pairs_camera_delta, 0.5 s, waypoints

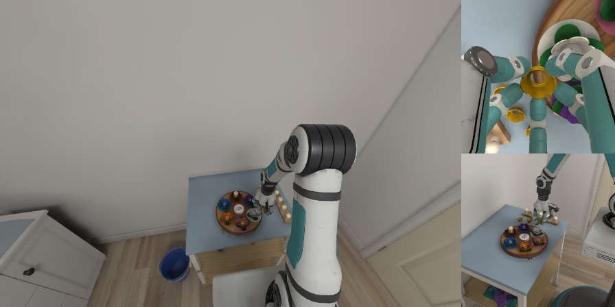R 179 302 856, 0 77 63, -52 -54 66, 34, tips 0 -26 146, 24 -8 146, 15 20 147, -14 20 146, -23 -7 146. Base. Camera 873, 0 -78 -63

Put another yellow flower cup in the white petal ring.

position x=-43 y=+18 z=+13 rotation rx=-0.1 ry=+1.6 rz=+1.2 grip=-15 thumb thumb_x=+0 thumb_y=+2 thumb_z=-1 index index_x=-5 index_y=+2 index_z=-2 middle middle_x=-3 middle_y=-4 middle_z=-2 ring ring_x=+3 ring_y=-4 ring_z=-2 little little_x=+5 little_y=+2 little_z=-2
